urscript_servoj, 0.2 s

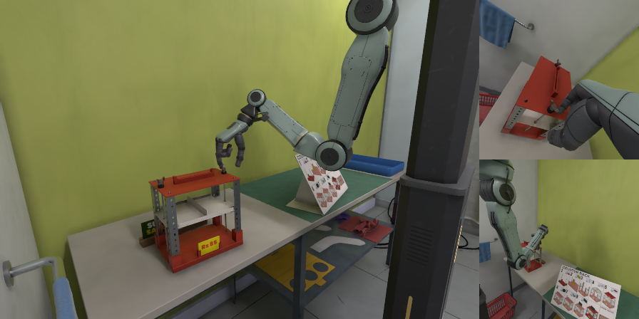R joints -10 5 122 30 -102 -41, 482 184 290, 0 0 -100, 44 90 0, 26, tips 19 27 149, 19 90 151, 8 53 90, -14 48 80. Torso joints 830. Base. Camera -203 792 528, 70 -67 -24, -70 -72 -2
servoj([-0.1738, 0.0937, 2.1290, 0.5232, -1.7741, -0.7147])
rq_move(198)
set_thumb([0.019, 0.027, 0.149])
set_index([0.019, 0.090, 0.151])
set_middle([0.008, 0.053, 0.090])
set_ring([-0.014, 0.048, 0.080])
set_torso([0.830])
set_base([0.000, 0.000, 0.0000])

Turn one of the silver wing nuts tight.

servoj([-0.1679, 0.0409, 2.1954, 0.5238, -1.7893, -0.7136])
rq_move(202)
set_thumb([0.019, 0.026, 0.148])
set_index([0.019, 0.086, 0.150])
set_middle([0.008, 0.052, 0.090])
set_base([0.000, 0.000, -0.0001])
